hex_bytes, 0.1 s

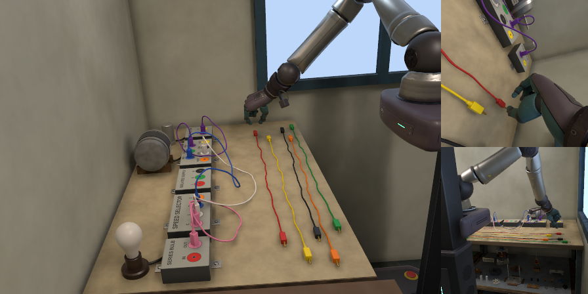R 90 520 1407, 0 89 45, -100 0 -1, 11, tips 14 28 124, 15 65 125, 6 44 74, -10 40 66, -21 39 60. Base. Camera 580, -3 40 92, 100 8 0

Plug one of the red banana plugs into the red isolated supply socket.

800800800800800800E24800800800800800800800800800800800800800800800800800800
